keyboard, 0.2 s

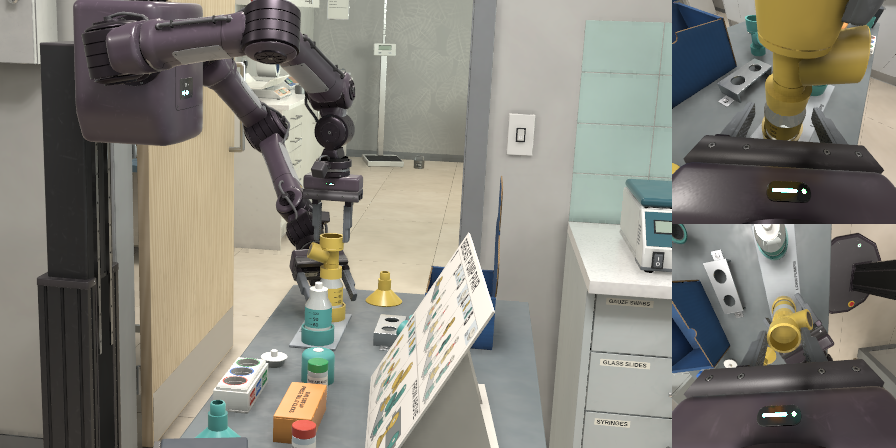R 5 432 1821, 0 100 0, -97 0 23, 47. L 6 556 1818, 29 44 -85, -95 0 -32, 82. Base. Camera 1471, 1 22 98, 100 -3 0

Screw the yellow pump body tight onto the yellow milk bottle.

R> a1 w1 q2 z28
